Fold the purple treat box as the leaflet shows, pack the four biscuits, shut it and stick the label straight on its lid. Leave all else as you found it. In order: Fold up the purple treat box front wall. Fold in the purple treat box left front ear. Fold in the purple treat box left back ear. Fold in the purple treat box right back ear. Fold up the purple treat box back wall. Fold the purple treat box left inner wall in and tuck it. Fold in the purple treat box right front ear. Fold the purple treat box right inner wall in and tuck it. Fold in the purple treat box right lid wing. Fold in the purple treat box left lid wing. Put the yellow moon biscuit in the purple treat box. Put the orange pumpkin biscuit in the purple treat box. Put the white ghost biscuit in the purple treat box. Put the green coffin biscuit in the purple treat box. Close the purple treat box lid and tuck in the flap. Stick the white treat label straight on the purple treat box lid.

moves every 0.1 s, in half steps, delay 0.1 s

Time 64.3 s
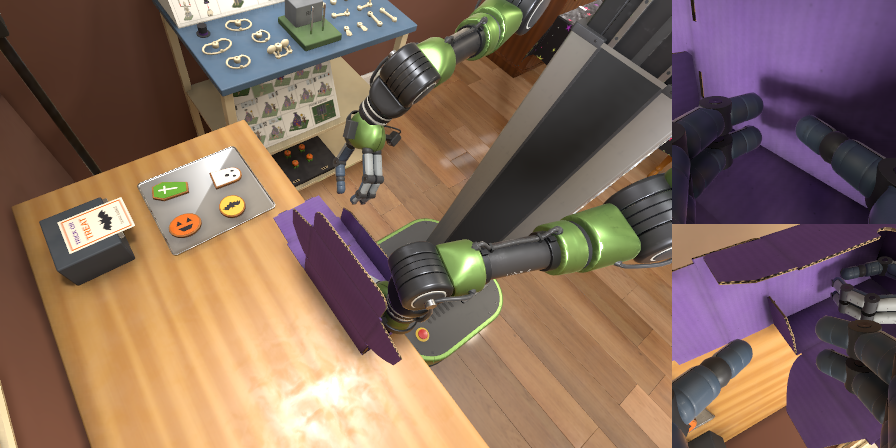C559 R525646354491578438550450429040t500471646i512528647m488528646e601589436 L529671308461583540549556433020t500516644i512479647m488479647e624597315

R554528492497500424500 Lt500525505
R534520494498500448500 Lt500526505
Lt500527505
Lt500528505
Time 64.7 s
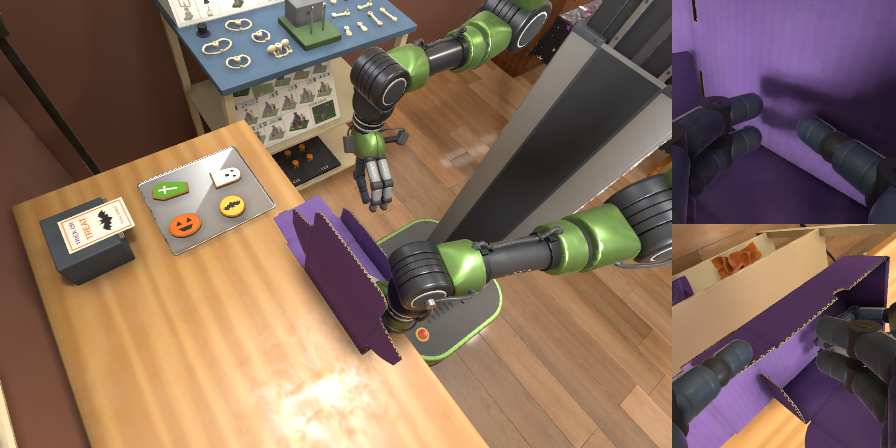C559 R535650353521575437526433430040t500471646i512528647m488528646e598593427 L529671308461583540549556433021t500517644i512479647m488479647e624597315

Lt500529504
Lt500530504
R498500498 Lt500531504
Lt500532504
hold
R496500496 Lt500533503
Lt500534503
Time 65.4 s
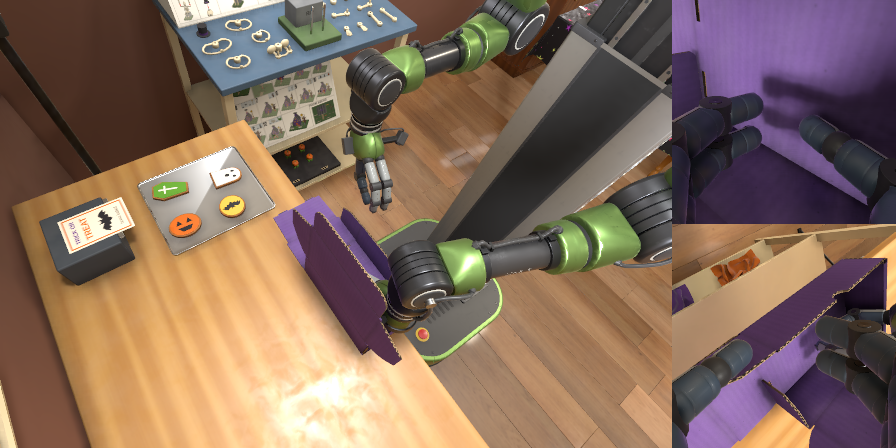C559 R535650353522574437525433430040t500471646i512528647m488528646e597593425 L529671309461583540549556433022t500518645i512479647m488479647e624597315

Lt500534503
Lt500534503
Lt500534503
Lt500535503
hold
R498508496
R496524496
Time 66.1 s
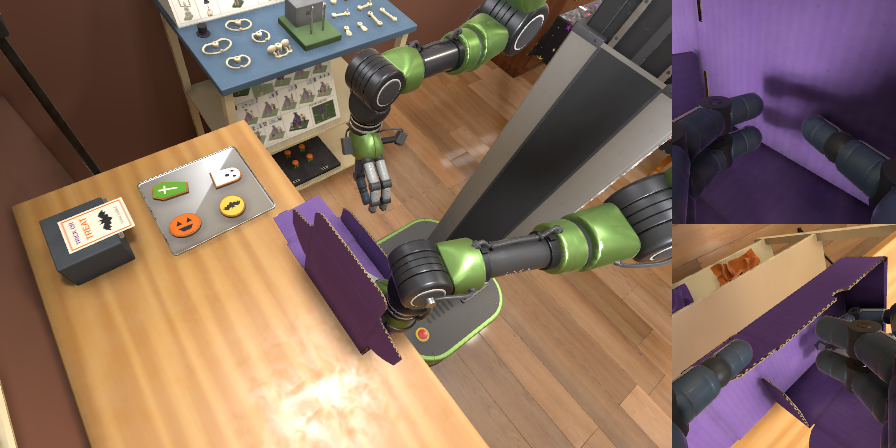C559 R535650352522574437525433430040t500471646i512528647m488528646e596593425 L529670309461583540549556433024t500520645i512479647m488479647e624597315

R488544495
R473560494500498500500
R452556479500492500500
R435538461500482500500
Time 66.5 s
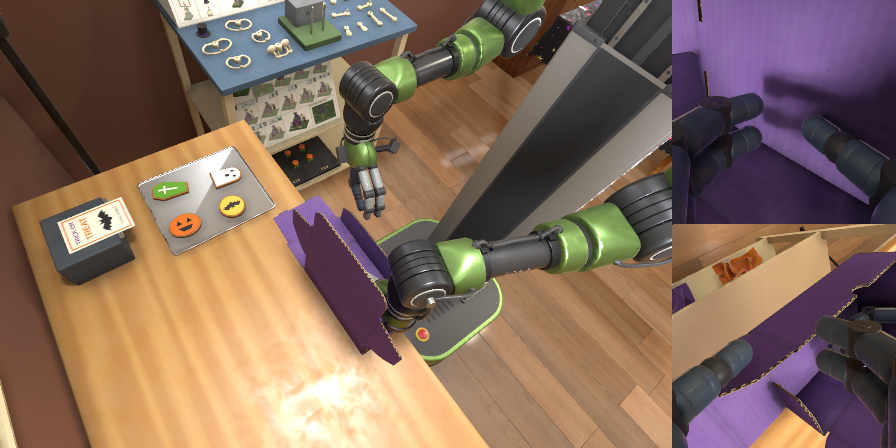C559 R532657352523574437525433430040t500471646i512528647m488528646e595594424 L529670309461583540549556433024t500520645i512479647m488479647e624597315

R433516435500468500500
R452504411500458500500
R487498401502450502500
R527498404502448502500
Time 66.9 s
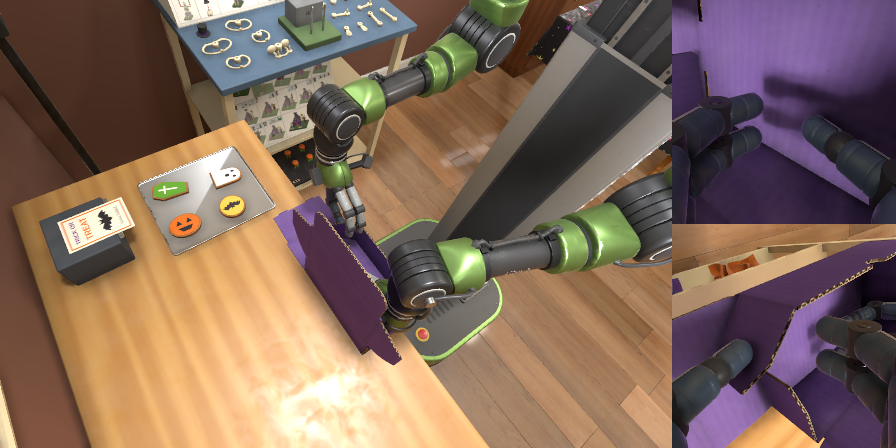C559 R523660342534574442537433436040t500471646i512528647m488528646e582597414 L529670309461583540549556433024t500520645i512479647m488479647e624597315

R559498422500450502500
R579500448500454500500
R572502471500464500500t500501499
R553502488500476498500
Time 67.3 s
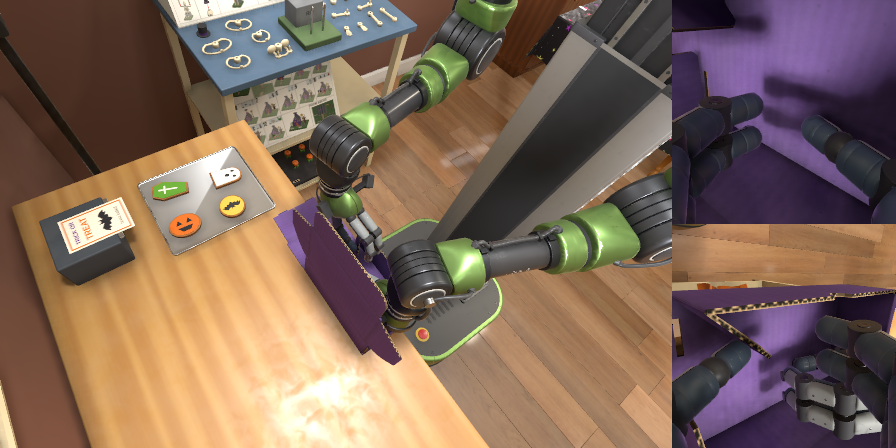C559 R532660330548575454554434449041t500470646i512528647m488528647e573597408 L529670309461583540549556433024t500520645i512479647m488479647e624597315

R518502497500492498500
R484500501498508498500t500501500
R453500513500524500500
R426498531500540500500
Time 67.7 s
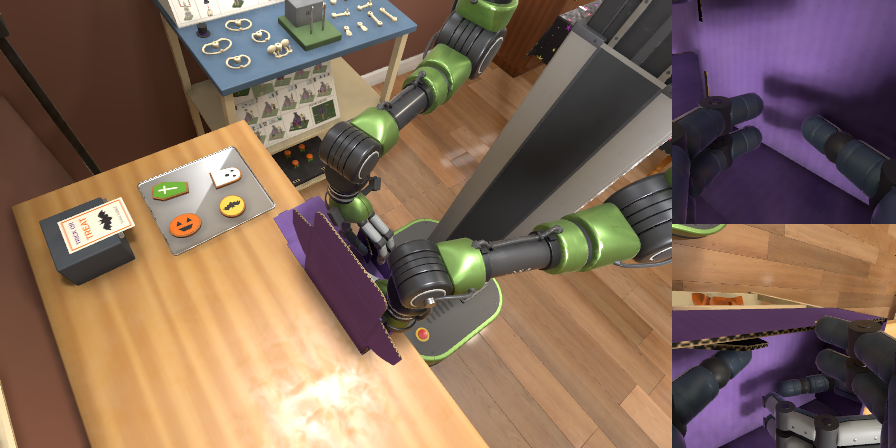C559 R535660329551574456556433451040t500471645i512528647m488528647e574597409 L529670309461583540549556433024t500520645i512479647m488479647e624597315

R420502562498548498500
R432506591494552496500
R456518615483550491500
R479532630471546486500
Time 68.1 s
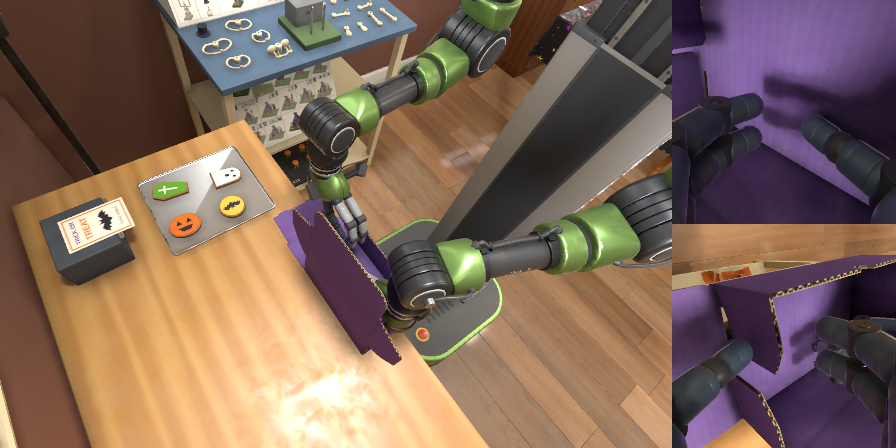C559 R523661340538572443541431440039t500471645i512528647m488528647e576597411 L529670309461583541549556433024t500520645i512479647m488479647e624597315

R492544635459540481500
R498554635450538479500
R497566621448532480500
R495584599453526481500
